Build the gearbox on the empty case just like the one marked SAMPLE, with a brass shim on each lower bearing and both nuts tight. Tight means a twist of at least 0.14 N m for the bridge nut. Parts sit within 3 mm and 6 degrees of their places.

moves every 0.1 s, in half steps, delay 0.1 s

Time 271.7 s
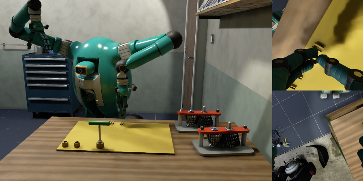C514 R360529607500600500589500455126t500425646i512574647m488574647e312506652 L486608561499600500547500412002t500508645i512493646m488486646e551515575

L600480487500422500500e554502606
L602482488500422500500e544508603
L600482487500424500500
L600480487500424500500
L600480489502424501500
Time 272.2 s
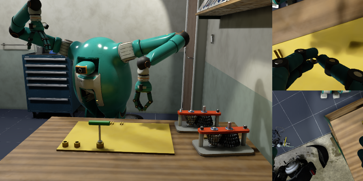C514 R360529607500600500589500455126t500425646i512574647m488574647e312506652 L513603558499600500594500466002t500508645i512493646m488486646e565516603

L600480489500422500500e510506565
L599480486501424498500e507508552
L600480487500424500500e502504542
L600482487500424500500e500500532
L598484488500424500500e500498522
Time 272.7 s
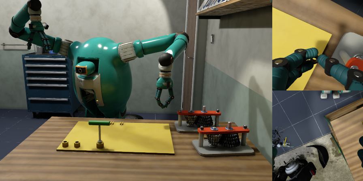C514 R360530607500600500589500455126t500425646i512574647m488574647e312506652 L540598554499600500593501537002t500508645i512493646m488486646e568517620

L596490488501428498500e500498511
L577500491501450498500e501500503
L552508493501476498500
L526508495498492499500
L509504499
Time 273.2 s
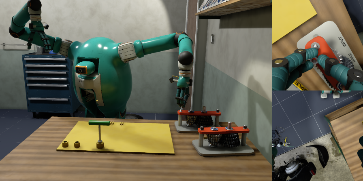C514 R360529607500600500589500455126t500425646i512574647m488574647e312506652 L563596552500600500562500579002t500508645i512493646m488486646e568517623

hold
hold
L490500504
L479502509e497488501
L477508508e496484498
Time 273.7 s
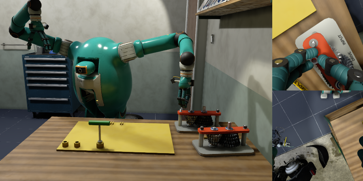C514 R360529607500600500589500455126t500425646i512574647m488574647e312506652 L563597552500600499561501579002t500508645i512493646m488486646e568517623

L482512506e495488496
L490510504
hold
hold
hold
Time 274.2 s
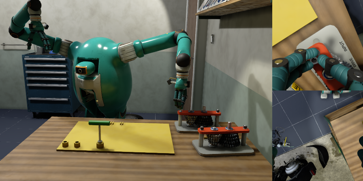C514 R360529607500600500589500455126t500425646i512574647m488574647e312506652 L559598553500600500561500579002t500508645i512493646m488486646e567514623

hold
L500504500
L502508501
L502510501
L500510500
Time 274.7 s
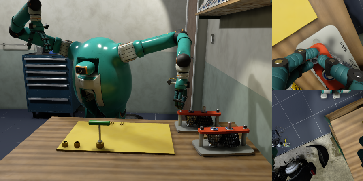C514 R360529607500600500589500455126t500425646i512574647m488574647e312506652 L559599554500600500561501579002t500508645i512493646m488486646e567514623

L500512500
L500512500
hold
L500498500i500504498
hold
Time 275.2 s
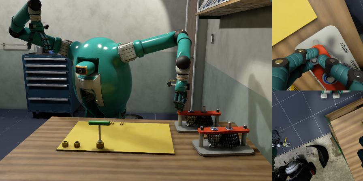C514 R360529607500600500589500455126t500425646i512574647m488574647e312506652 L559602554500600499561501579001t500508645i512493646m488487646e567514622

hold
Lm500503499
hold
L501500498
L501500498500508500500
L503500499500530500500t500495498i500504498
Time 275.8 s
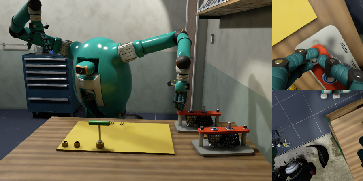C514 R360529607500600500589500455126t500425646i512574647m488574647e312506652 L559601554500600500562501579001t500509645i512493646m488487646e567514622

L503500497501558498500
L503500497501586498500e503508499
L504500495500606500500i500505498m500504499
L504500495500612500500t500494498e503512499
L502500494500614500500t500493497i500506497m500505498
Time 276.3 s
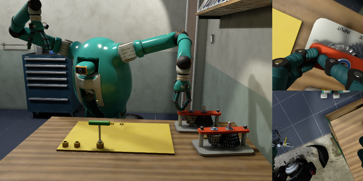C514 R360529607500600500589500455126t500425646i512574647m488574647e312506652 L560601553500600500598500519001t500508645i512493646m488487646e567515622

L502500494500616500500t500493497m500506498e503510499
L500500496501616498500
L500500496501614498500e502510496
L497500497500614500500
L497500497500614500500e502510501
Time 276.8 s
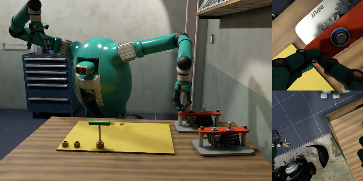C514 R360530607500600500589500455126t500425646i512574647m488574647e312506652 L560602552500600500564500423000t500507645i512496644m488487646e568517621

L496500498500614500500i500503499
L498500499501616498500
L497500501501616498500
L497500501500614500500
L497500501500614500500t500492497i500502500
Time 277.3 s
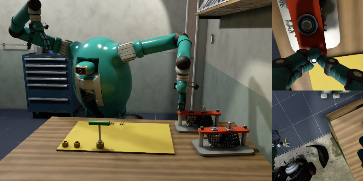C514 R360529607500600500589500455126t500425646i512574647m488574647e312506652 L559601551500600500463500407000t500508645i512497644m488487646e568518620

L498500504500614500500e501504503
L498500504500614500500
L500500504500616500500
L500500504501616498500
L502500505501614498500
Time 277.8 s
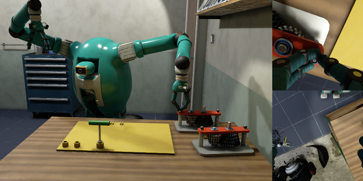C514 R360529607500600500589500455126t500425646i512574647m488574647e312506652 L558601552499600500401499487000t500508646i512497645m488487646e568517621

L503500503500614500500
L503500503500612500500e501506507
L505500504500614500500
L506500502500614500500e501508507
L506500502500606500500t500493496i500501499m500505498
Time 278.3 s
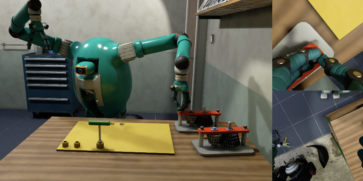C514 R360529607500600500589500455126t500425646i512574647m488574647e312506652 L558601553500600500440499580000t500508646i512497645m488487646e568517622

L506500500500584500500t500498498i500496500m500502499
L504500500500558500500t500506499i500489501m500498500e501506503
Lt500510500i500487502m500496500
L503500499498506499500t500510501i500486503m500496501
Lt500505501i500489502m500496501
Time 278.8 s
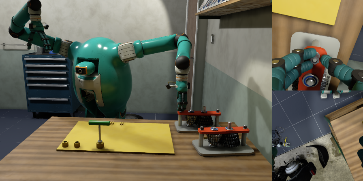C514 R360529607500600500589500455126t500425646i512574647m488574647e312506651 L559602553500600500491500600012t500515645i512487646m488485646e568519623

L500500500500500500500i500496500m500498500
L498500499500492500500i500501500
L498500499500468500500i500502500m500501500
L498500499500440500500
L498500499500412500500e496476490
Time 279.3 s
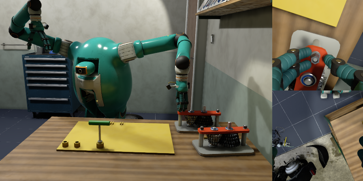C514 R360529607500600500589500455126t500425646i512574647m488574647e312506651 L559602553500600500476500597018t500518646i512483647m488483647e568518623

L497500497500392500500
L497502497500384500500
L499502497499382502500e498494495
L501500498499382502500
L501500498500382500500e499496497
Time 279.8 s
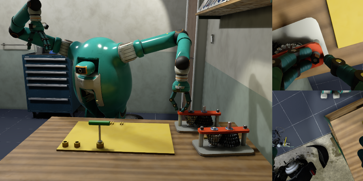C514 R360529607500600500589500455126t500425646i512574647m488574647e312506652 L558602553499600500405499530018t500518646i512483647m488483647e567514620

L501500498500384500500
L502500496498384499500
L503500499500382500500e497492497
L501500498500382500500
L501500498500384500500e497494497
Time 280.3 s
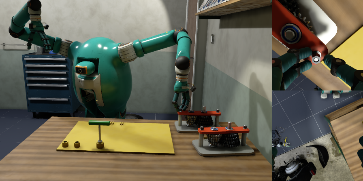C514 R360529607500600500589500455126t500425646i512574647m488574647e312506652 L558602552500600500429500430018t500518646i512483647m488483647e566511619

L501500498500384500500
L503500499500384500500e497494497
L502500501500382500500
L502500501500382500500e497492497
L502500501500382500500
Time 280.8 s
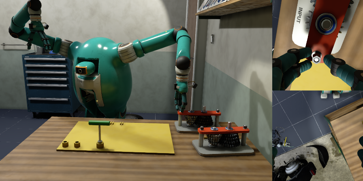C514 R360529607500600500589500455126t500425646i512574647m488574647e312506651 L559602552500600500530500404018t500518646i512483647m488483647e565509618

L502500501498384499500e497492497
L501500503500384500500
L501500503500382500500
L499502502500382500500t500494500i500505500m500505500e497492497
L499500502500382500500
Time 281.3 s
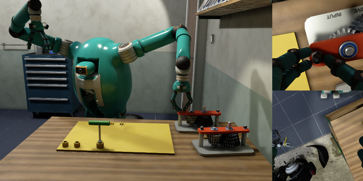C514 R360529607500600500589500455126t500425646i512574647m488574647e312506652 L559602553501600500598500482017t500518646i512483647m488484647e564506617

L500500500499384502500t500494500i500506500m500506500
L499500502500384500500t500500499i500506500m500506500e495490496
L497500501500392500500i500506500m500506500
L497500501498414499500i500506500m500501500
L499500502500452500500t500498500i500501499m500502499
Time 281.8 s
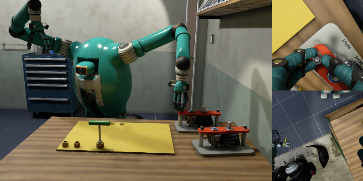C514 R360529607500600500589500455126t500425646i512574647m488574647e312506652 L559602553500600500565500576006t500514645i512492647m488491647e563504615

L502500501500504500500t500494499i500502499m500504498e503506503
L501500498500552500500t500493498i500503498m500506497e506510507
L501500498500588500500
L501500498500608500500t500493498i500505498m500506498
L501500498500616500500t500493497i500505498m500506498e506512507
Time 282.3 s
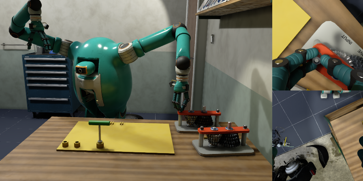C514 R360529607500600500589500455126t500425646i512574647m488574647e312506652 L559602553500600500587500550002t500512645i512493646m488492646e563504616

L501500498500618500500t500492497i500506498
L499500497500618500500e507512505
L499500497501618498500
L499500497501618498500i500505498e505512504
L496500498500618500500
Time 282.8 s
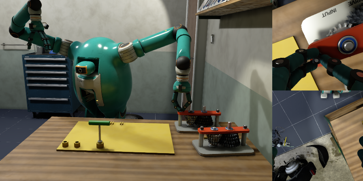C514 R360529607500600500589500455126t500425646i512574647m488574647e312506652 L559602552500600500584500446001t500512645i512494646m488493646e564507617

L496500498500618500500
L496500498500618500500e505510504
L496500498500618500500
L496500498500618500500e504512506
L496500500500618500500
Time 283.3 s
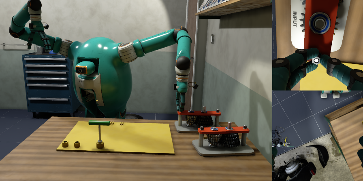C514 R360529607500600500589500455126t500425646i512574647m488574647e312506652 L559602552500600500490500400001t500511645i512494646m488493646e565510618

L497500501500618500500e504510506
L497500501500618500500
L497500503500618500500e502510505
L497500503501618498500
L499500502501616498500e502510505
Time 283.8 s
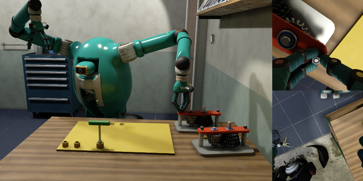C514 R360530607500600500589500455126t500425646i512574647m488574647e312506652 L558602552500600500407500464001t500511645i512494646m488493646e566512619

L499500502500618500500
L501500503502618501500e504510506
L501500503502618501500t500492496i500507497m500506498
L501500503500618500500e504510506
L501500503500618500500
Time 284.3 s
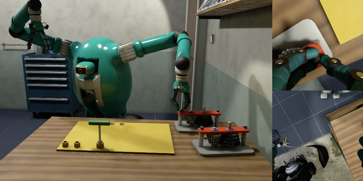C514 R360529607500600500589500455126t500425646i512574647m488574647e312506652 L558602553500600500425499566001t500511645i512494646m488493646e567514620

L502500501500608500500t500495498i500504498m500504498e503508503
L502500501500586500500t500499500i500501500m500501500
L500500500500558500500t500501500i500499500m500499500
L500500500501528498500t500502500i500497500m500497500
Lt500503500i500496500m500496500
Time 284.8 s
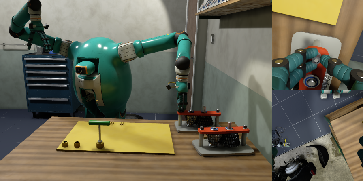C514 R360529607500600500589500455126t500425646i512574647m488574647e312506652 L559602553500600500493500600003t500513645i512492647m488492647e567516621

Lt500506500i500491500m500491500
Li500491500m500491500
Lt500502500i500494500
L500500500499498502500i500498500m500498500
L500500500499478502500
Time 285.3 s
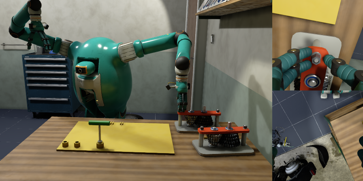C514 R360529607500600500589500455126t500425646i512574647m488574647e312506652 L559602553500600500494500600018t500518645i512483647m488482647e567516621

L500500500500452500500e500502500
L498500499500422500500
L498500499500398500500t500501500e499496497
L498498499500386500500
L498500499500382500500e497494497
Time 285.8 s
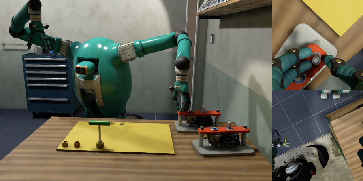C514 R360529607500600500589500455126t500425646i512574647m488574647e312506652 L558602553500600500435500576018t500518645i512483647m488483646e567515621

L498500499500382500500
L499500497500382500500e499494497
L501498498500382500500
L501500498498382499500
L501502498498382499500e497494497
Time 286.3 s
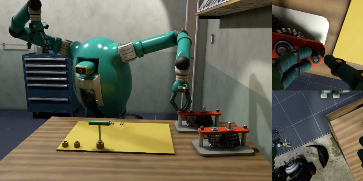C514 R360529607500600500589500455126t500425646i512574647m488574647e312506652 L558602552500600500403500476018t500518645i512483647m488483646e567513619

L501500498499382502500
L501500498499382502500e497494497
L503500499500382500500
L503500499500384500500e498492495
L503500499500382500500
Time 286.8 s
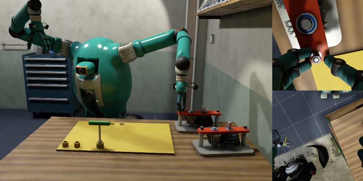C514 R360529607500600500589500455126t500425646i512574647m488574647e312506651 L559602552500600500477500403018t500518645i512483647m488483646e566510618

L500500500500384500500e497492497
L501500503500382500500
L502500501500382500500e496492498
L502500501500382500500
L502500501500382500500e497492497
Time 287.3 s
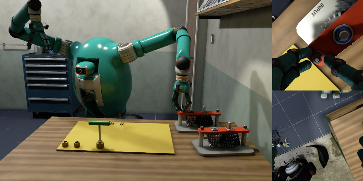C514 R360529607500600500589500455126t500425646i512574647m488574647e312506651 L559602552500600500576500434018t500518645i512483647m488483646e565508617

L501500503500382500500t500497500i500503500m500503500
L499500502500384500500t500495500i500505500m500505500
L499500502500384500500i500505500e497492497
L499500502500384500500t500495500i500505500m500505500
L499500502497384501500t500499500i500505500m500505500
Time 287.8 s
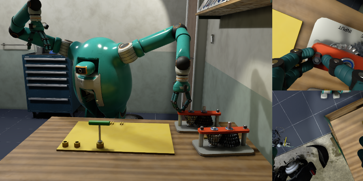C514 R360529607500600500589500455126t500425646i512574647m488574647e312506652 L559602553500600500593499537010t500514646i512487647m488487647e564505616

L497500501499404502500t500501500i500505500m500505500e496494498
L498500499499432502500i500505500m500505500
L500500500500484500500t500499500i500503500m500501500
L502500501500532500500t500494498i500501499m500502499
L502500501502576501500t500491497i500503498m500504498e506508502
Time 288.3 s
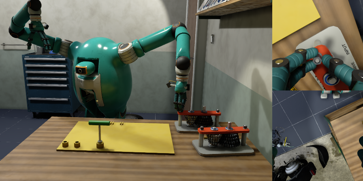C514 R360529607500600500589500455126t500425646i512574647m488574647e312506652 L559602553500600500560500580005t500515646i512493647m488491647e563504615

L501500498502604501500t500493497
L499500497500616500500t500494498i500504498m500505498e505512504
L499500497500616500500t500493497i500505498m500506497
L499498497500618500500t500492497e504512506
L499498497500618500500
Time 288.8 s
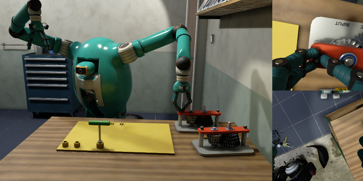C514 R360529607500600500589500455126t500425646i512574647m488574647e312506651 L559602553500600501600500495001t500512645i512494646m488493646e564506616

L499500497498618499500m500505498e507510505
L496500498498618499500
L496498498500618500500e505510504
L496500498501618498500
L496500498501616498500e502510505
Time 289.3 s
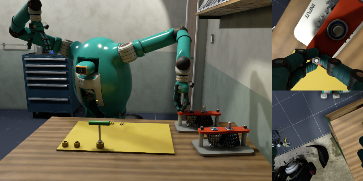C514 R360530607500600500589500455126t500425646i512574647m488574647e312506652 L559602552500600500541500409001t500511645i512494646m488493646e565509617

L496500500500618500500
L496500500500618500500e504510506
L497500501500616500500
L497500501500618500500e504510506
L497500503500618500500i500506497m500506497
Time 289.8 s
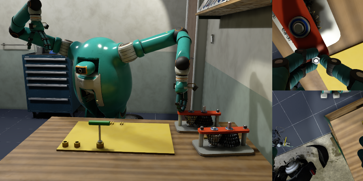C514 R360529607500600500589500455126t500425646i512574647m488574647e312506652 L559602552500600499438500422001t500511645i512493646m488493646e566511619

L497500503500618500500e503512508
L498500504501618498500
L499500502501618498500e504510506
L499500502502620501500
L501500503502618501500e502510505
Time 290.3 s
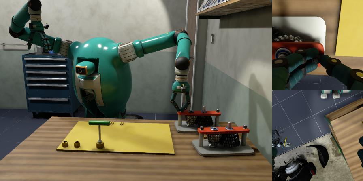C514 R360529607500600500589500455126t500425646i512574647m488574647e312506652 L558602552500600499402500519001t500511645i512493646m488493646e567513620

L501500503500618500500
L501500503500618500500e504510506
L502500501500616500500t500494498i500505498m500504499
L502500501500596500500t500498499i500502499m500502499e502508501
L500500500501572498500t500501500i500499500m500499500
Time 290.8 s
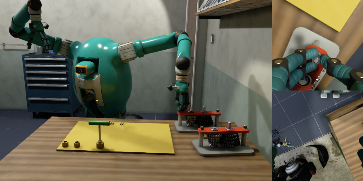C514 R360529607500600500589500455126t500425646i512574647m488574647e312506652 L559602553499600500470500596001t500511645i512493646m488493646e567515621

L500500500500538500500t500502500i500498500m500498500
L500500500500514500500t500503500i500497500m500497500
Lt500504500i500496500m500496500
Lt500505500i500492500m500492500
Lt500503500i500493500m500491501
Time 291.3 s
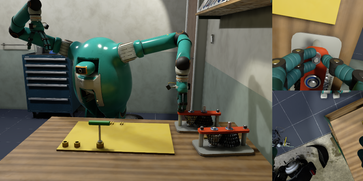C514 R360529607500600500589500455126t500425646i512574647m488574647e312506652 L559602553500600500495500600009t500516645i512489646m488489646e567516621

Lm500494501
L500500500500488500500m500498501
L500498500500466500500
L498498499500438500500e500500500
L498500499499408502500
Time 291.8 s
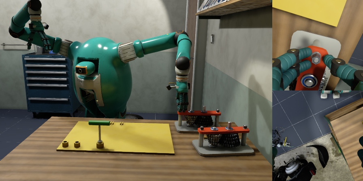C514 R360529607500600500589500455126t500425646i512574647m488574647e312506652 L559602553500600500478500597018t500518645i512483646m488482647e567515621

L498500499499390502500e498496499
L498500499500384500500
L498500499500382500500e498492495
L499500497500382500500
L501500498500384500500e500494496
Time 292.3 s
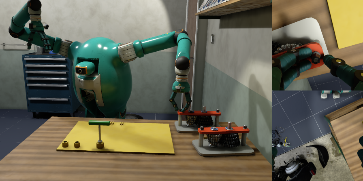C514 R360529607500600500589500455126t500425646i512574647m488574647e312506652 L558602553500600500405500530018t500518645i512483646m488483647e567514620

L501500498500382500500
L501498498498382499500e497494497
L501500498500382500500
L501500498500384500500e498494495
L503500499500382500500
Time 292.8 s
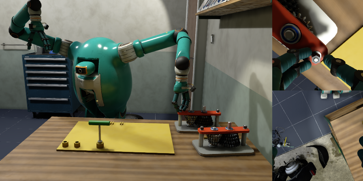C514 R360529607500600500589500455126t500425646i512574647m488574647e312506651 L558602552500600500429500429018t500518645i512483646m488483647e566512619

L503500499500382500500
L502500501500382500500e497492497
L501500498498382499500
L502500501498382499500e496494498
L502500501500382500500
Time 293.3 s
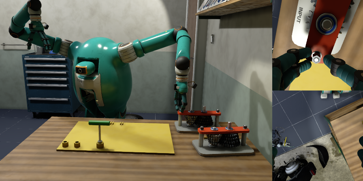C514 R360529607500600500589500455126t500425646i512574647m488574647e312506652 L559602552501600500531500405018t500518645i512483646m488483647e565509617

L502500501499384502500e497492497
L502500501499382502500
L501500503500382500500e497492497
L499500502500382500500t500495500i500504501m500505500
L499500502500384500500e496492498
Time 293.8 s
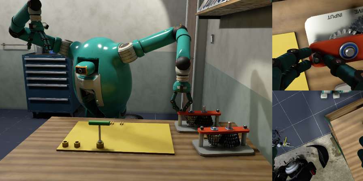C514 R360529607500600500589500455126t500425646i512574647m488574647e312506652 L559602552500600500599500483017t500517645i512483646m488483647e564507616

L501500503500382500500t500495500i500504500m500506500
L499500502500382500500t500501500i500506500m500506500
L497500501499394502500t500501500i500506500m500506500e496492498
L497500501500416500500i500505500m500506500
L499500502500456500500i500506500m500501500
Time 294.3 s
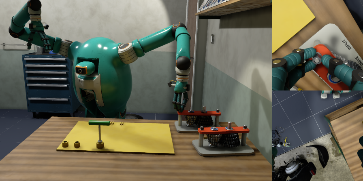C514 R360529607500600500589500455126t500425646i512574647m488574647e312506652 L559602553500600500565500576007t500515646i512490647m488491647e563504615

L500500500500508500500t500497499i500502499m500503498
L502500501500556500500t500494498i500503498m500506497
L502500501500592500500i500501498e507512505
L501500498500610500500t500495498i500502499
L501500498500616500500t500495498i500503499e507512505
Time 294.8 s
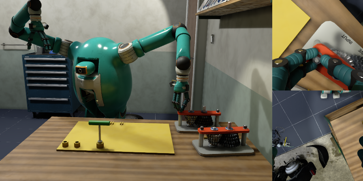C514 R360529607500600500589500455126t500425646i512574647m488574647e312506652 L559602553500600500588500548002t500513645i512493646m488493646e563505616

L501500498501618498500t500494498i500504499m500505498
L499500497501618498500t500494497i500504498e504512506
L499500497500618500500i500505498m500506498
L498500499500618500500t500493497
L498500499500618500500i500505498e506510507
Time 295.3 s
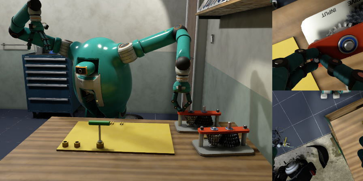C514 R360529607500600500589500455126t500425646i512574647m488574647e312506651 L559602552500600500583500444001t500512645i512493646m488494646e564508617

L498500499500618500500
L498500499500618500500e505510504
L496500498500618500500
L496500498500618500500e504510506
L498500499500618500500
